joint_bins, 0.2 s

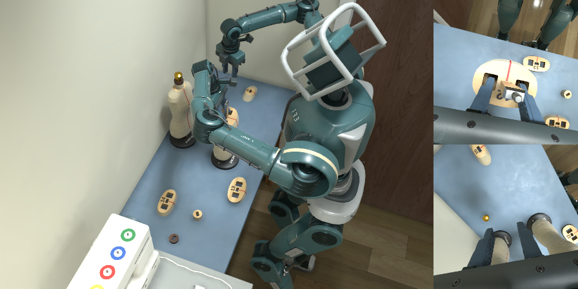R joints 98 61 -97 107 94 -90 -19, 440 -290 291, 0 -1 -100, -91 42 0, 38. L joints 95 -7 -104 64 -57 88 -113, 393 -100 265, -40 0 -92, 0 100 0, 38. Torso joints 426. Base. Camera 14 1032 1567, 21 -59 -78, -94 -34 0

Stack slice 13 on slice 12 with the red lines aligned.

128 128 128 128 128 128 128 87 131 125 132 111 130 140 118 89 128 128 128 128
